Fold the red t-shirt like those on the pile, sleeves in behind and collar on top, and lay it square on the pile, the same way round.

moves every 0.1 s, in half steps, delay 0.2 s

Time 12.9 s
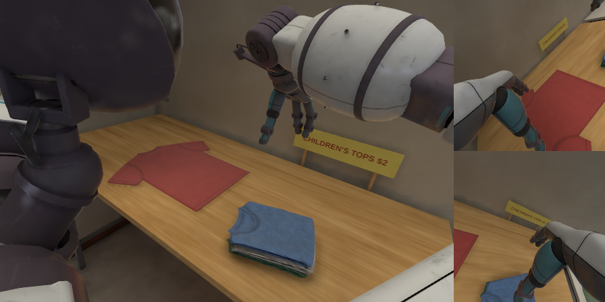C526 R544557396500600499581500558119t521486652i530630654m506630655e584520285 L435559460500600501419501441119t521514652i530370654m506370654e333581422

hold
B498502504
B493507516
B486514532
B479520547
B473526558
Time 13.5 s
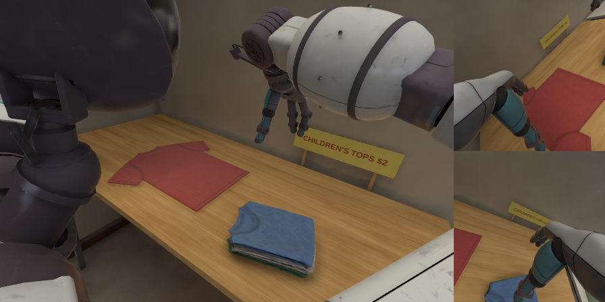C526 R539557400500600500579501561119t521486652i530630654m506630655e582520288 L428559461500600501421500439119t521514652i530370654m506370654e329581421

B469529566
B467530570
B467530571
B469528568
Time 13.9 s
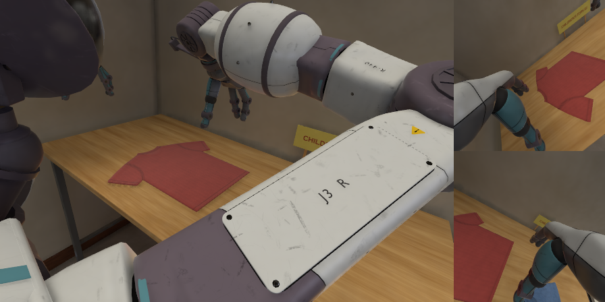C526 R498557420500600499567500574119t521486652i530630654m506630655e564520315 L378559460500600501433501426119t521514652i530370654m506370654e292581404

B473525560
B478521549
B484515535
B491509520
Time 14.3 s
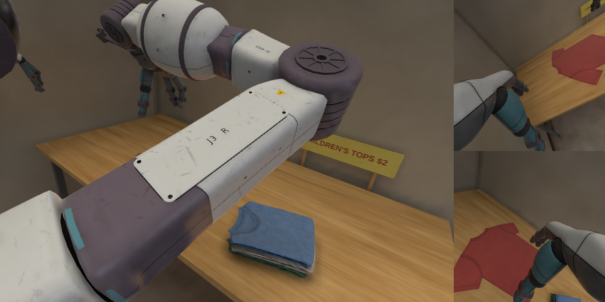C526 R452557433501600499552500586119t521486652i530630654m506630655e536519344 L326559449501600501449501414119t521514652i530370654m506370654e251581376

hold
hold
hold
hold
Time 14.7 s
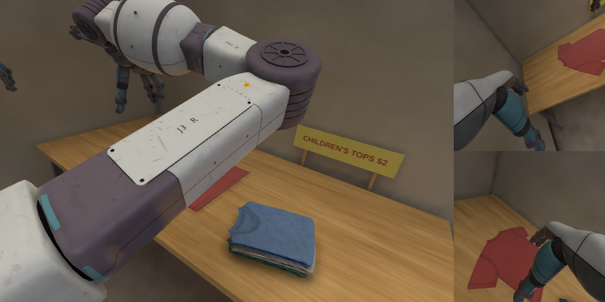C526 R439557434501600500547500588119t521486652i530630654m506630655e524519352 L313559444501600501453501412119t521514652i530370654m506370654e238581364

hold
R504506496500498500500t500501500i500499500m500499500 L500502500t500499500i500501500m500501500
R514516495500496500500t500504501i500496501m500495500 L508504501t500496501i500504501m500505500
R521524492500492500500t500508501i500493501m500492500 L514506503500502500500t500492501i500507501m500508500
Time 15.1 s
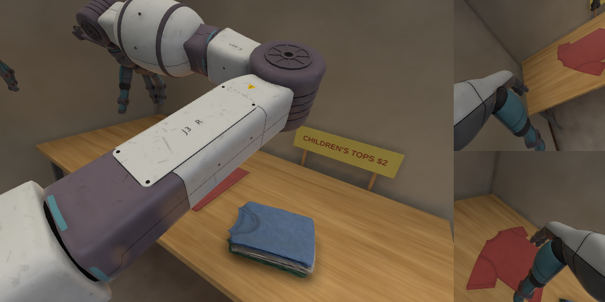C526 R440557435501600500547500588119t521486652i530630654m506630655e525520352 L314559444500600501453501412119t521514652i530370654m506370654e239581365

R523526490500492500500t500510501i500491501m500490500 L514506503t500490501i500509501m500510500
R523528488500490500500t500511500i500490500m500489500 L512506503t500489500i500510500m500511500
R525530487500488500500t500510500i500490500m500489500 L512508503500502500500t500490500i500510500m500511500
R531536485500488500500t500510500i500490500m500489500 L516510502t500490500i500510500m500511500
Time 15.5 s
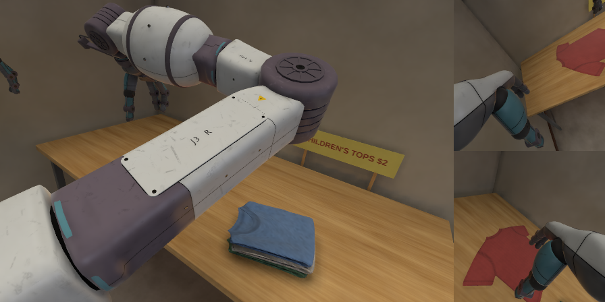C526 R444562433501600500543500590104t522496653i530620655m506621654e529523349 L317560445500600501452501412103t522504653i530380655m506380654e239581365

R535540484500488502500t500510500i500490500m500489500e539530464 L520510504500502500500t500490500i500510500m500511500
R536542482500486502500t500511500i500489500m500489500 L522510504500502500500t500489500i500511500m500511500
R538544482500486500500t500511500i500490500m500489500 L520510504500502500500t500489500i500510500m500511500
R538548482500484500500t500510500i500490500m500489500 L520512504500502500500t500490500i500510500m500511500
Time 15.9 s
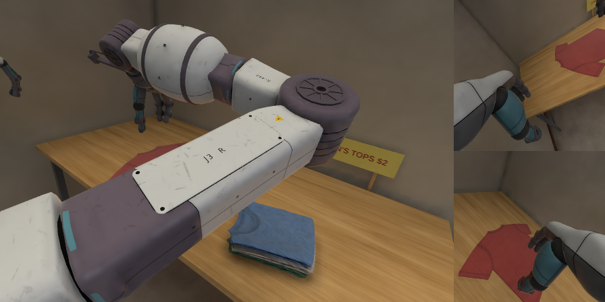C526 R451570430501600500534500594077t522509653i530607655m506606654e537530343 L320562446500600501451501413077t522491653i530393655m506394654e239580366

R538550482500484500500t500510500i500490500m500490500 L523512506t500490500i500510500m500510500
R542550480500484500500t500508500i500495500m500495500e537536448 L525512506500502500500t500492500i500505500m500505500
R544550478500484502500t500502500i500496500m500497500 L522512504500504500500t500498500i500504500m500503500
R544550480500482502500t500502500 L522512504t500498500
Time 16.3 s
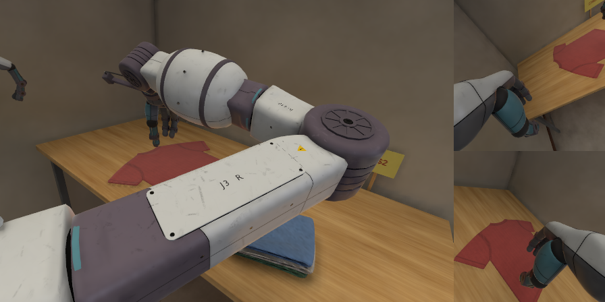C526 R459580425501600500522500597051t522522653i530594655m506593655e545538334 L325565447500600501450500413051t522478653i530406655m506407654e239578367

R542550480500482500500t500502499i500495499m500498499 L524512504500502498500t500498499i500505499m500502499
R542550480500484500500t499500500i500499500m500499500 L523514506500502500500t499500500i500501500m500501500
R540550480500484502500t500501500 L523514506500502500500t500499500i500501500
R540548482500484502500e523528443 L523512506500502500500i500499500
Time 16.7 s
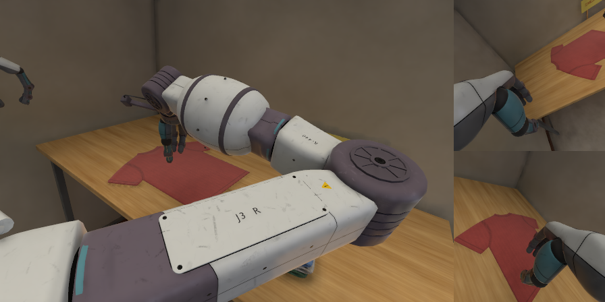C526 R468591421501600500509500600045t522525653i530590654m506591654e553547321 L330567447500600500448500415044t522475653i530410654m506409654e240577369

R538546482500486500500 L520510504500502500500
R536542482500486500500 L519510504500502500500
R535540484500486500500 L519510504500502498500
R531538485500488500500 L519510504500502498500
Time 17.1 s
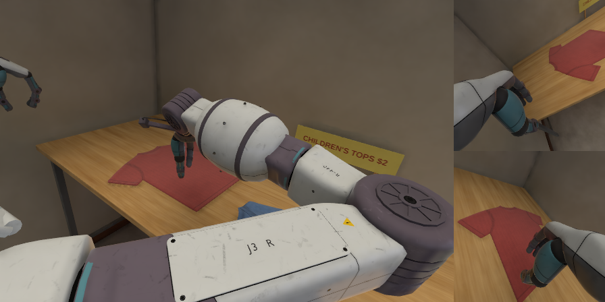C526 R476601417501600500498500600045t521525653i530591655m506591654e558554309 L335570448500600500447500415045t521475653i530410654m506410654e240575371

R529536487500490502500 L516508502500502500500
R525530487500490502500 L514508503
R523526490500490500500 L512506503500502500500
R519522490500492500500 L508506503
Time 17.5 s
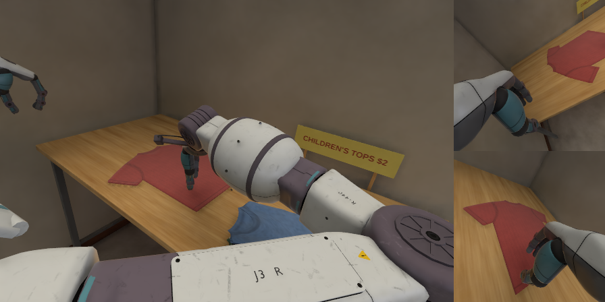C526 R483609413500600500489500599045t521525653i530591655m506591654e560559300 L339572449500600500446500416045t521475653i530410654m506410654e241573372

R513518493 L506506501
R508510497500498500500
L502500500
hold
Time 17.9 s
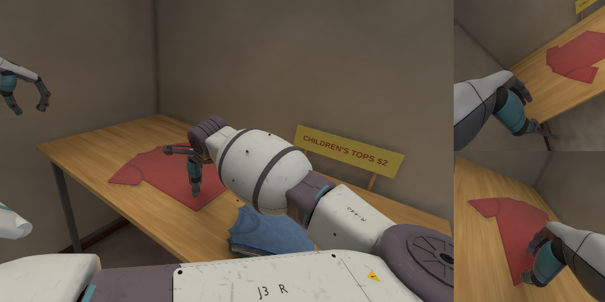C526 R486614411500600500484500599045t521525653i530591655m506591654e561562295 L341573450500600500445500416045t521475653i530410654m506410654e241572373

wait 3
R502500500 L502500500
L502500502
R502500500e498492502
hold
hold
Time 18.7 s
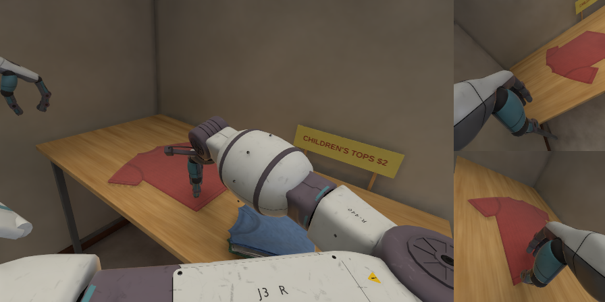C526 R487614411500600500484500599045t521525653i530591655m506591654e562562294 L341573450500600500445500416045t521475653i530410654m506410654e241572373

hold
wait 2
L502502500
L502504500
L502506500
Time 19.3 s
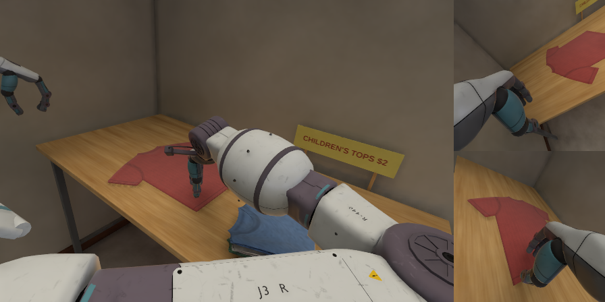C526 R487614412500600500484500599045t521525653i530591655m506591654e562561294 L341573450500600500445500416045t521475653i530410654m506410654e241572374

L502506502500500498500
L502506502
L502508502
L504508502498498498500e502510504
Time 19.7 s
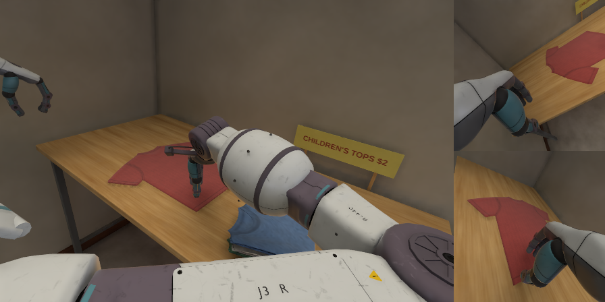C526 R487614411500600500484500599045t521525653i530591655m506591654e562561294 L342574450501600500445500417045t521475653i530410654m506410654e241572373

L506510501e502512504
L506510503e500510502
L506512503500500498500e502510502
L508514503e502510502
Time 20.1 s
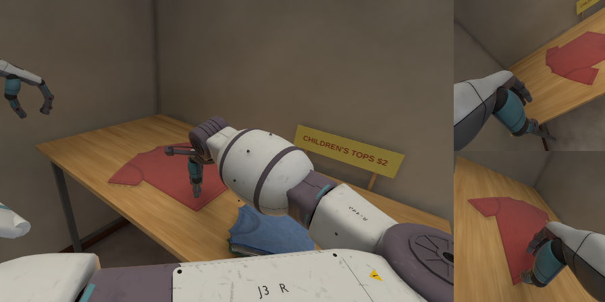C526 R487614412500600500484500599045t521525653i530591655m506591654e562561294 L343576450502600499446500416045t521475653i530410654m506410654e241574374

L510514503498500498500e505512508
L510514503498498496500e505514506
L512516503e505514506
L512518503498500498500e505516508
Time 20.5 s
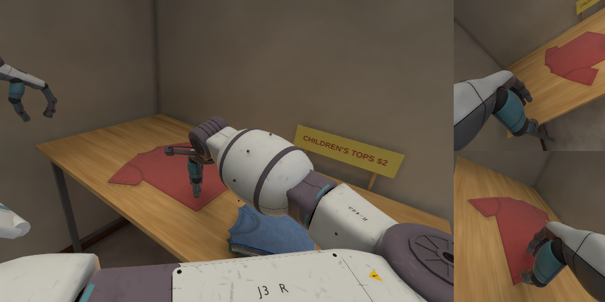C526 R487614411500600500484500599045t521525653i530591655m506591654e562561294 L345579451503600498446500416045t521475653i530410654m506410654e242576375

L514518503498500496500e507514507
L516516502e505514506
L518518502500500496500e507516507
L518520502498500496500e507518507
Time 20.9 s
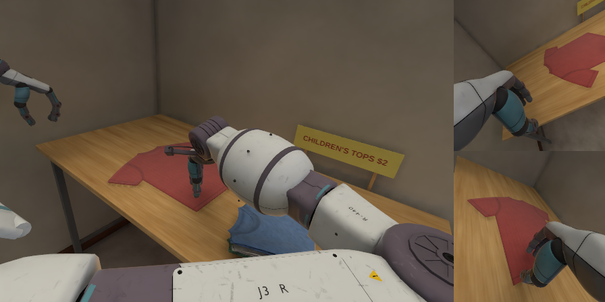C526 R487614412500600500484500599045t521525653i530591655m506591654e562561294 L348582452505600496446500416045t521475653i530410654m506410654e243579376

L520520502498500496500e509518509
L522520502e509518511
L524520502500502496500e511518513
L526520501498502496500e509518513
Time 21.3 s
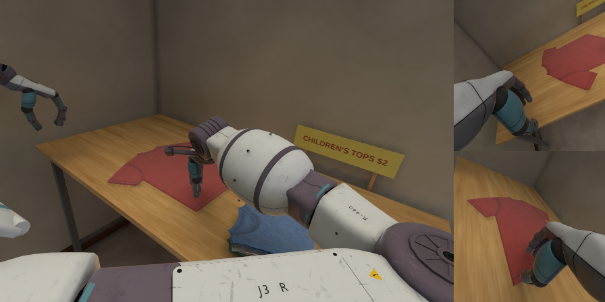C526 R487614412500600500484500599045t521525653i530591655m506591654e562561294 L352587452508600495446500416045t521475653i530410654m506410654e245582378

L528520501498502496500e512516515
L530520501e514516517
L532520501500502496500e514518517
L534520499500502496500e514518517
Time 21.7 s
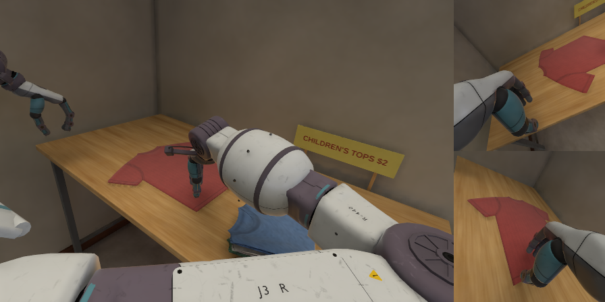C526 R487614412500600500484500599045t521525653i530591655m506591654e562561294 L358591452510599494445500416045t521475653i530410654m506410654e247585381

L536520498498502496500e514516519
L538518498498502496500e516516521
L538518498500504496500e518518520
L538516496500504496500e518516520
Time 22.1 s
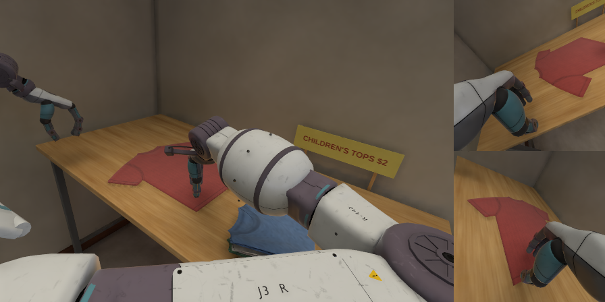C526 R487614412500600500484500599045t521525653i530591655m506591654e562561294 L365595452512599492444500417045t521475653i530410654m506410654e250588385

L540516496500504498500e518514522
L542516496500504498500e520512524
L542514494500504498500
L541514492500504498500
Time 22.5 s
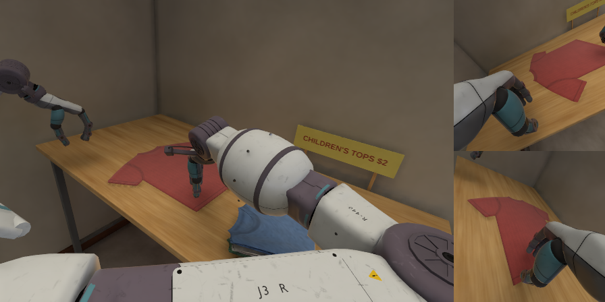C526 R487614412500600500484500599045t521525653i530591655m506591654e562561294 L374599451513599491442500419045t521475653i530410654m506410654e254590390

L542514494500506498500e520508524
L542514494500506498500e516502522
L541512492500504498500e516496522
L541512490502504498500e518496522
